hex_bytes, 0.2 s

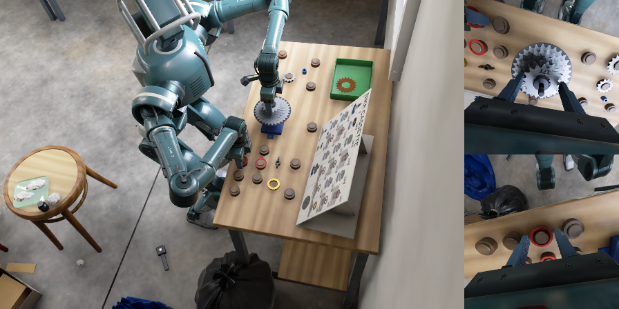R -153 1436 893, -1 100 0, 24 0 97, 51. L -29 1332 1061, 1 100 -1, 23 1 97, 71. Base. Camera 1462, -11 84 53, 99 13 0

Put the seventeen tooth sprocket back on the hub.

8017FF80880080080088D7FF80283B800800800729800800800
